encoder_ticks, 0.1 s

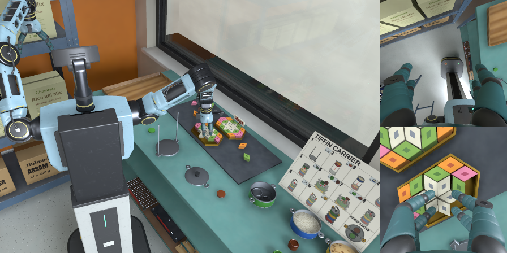R joints 24 137 -75 118 -69 40 -2, 175 -593 51, -3 -13 -99, -96 28 -1, 29, tips 19 -23 131, 19 22 131, -19 23 131, -19 -23 131. L joints 143 9 -134 42 -33 111 -67, 511 164 439, 0 0 -100, 0 -100 0, 112, tips 19 66 131, 19 -66 131, -19 -66 131, -19 66 131. Torso joints 633. Base. Camera -946 9 1083, 71 -32 -62, -35 -93 8
2318,3604,1195,3388,1261,2500,2028,29,19,-23,131,19,22,131,-19,23,131,-19,-23,131,3677,2148,519,2530,1668,3312,1284,112,19,66,131,19,-66,131,-19,-66,131,-19,66,131,633,0,0,2048

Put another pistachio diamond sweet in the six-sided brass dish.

2318,3604,1195,3389,1261,2500,2028,32,19,-24,131,19,24,131,-19,24,131,-19,-24,131,3677,2148,518,2530,1668,3312,1284,112,19,66,131,19,-66,131,-19,-66,131,-19,66,131,633,0,0,2048
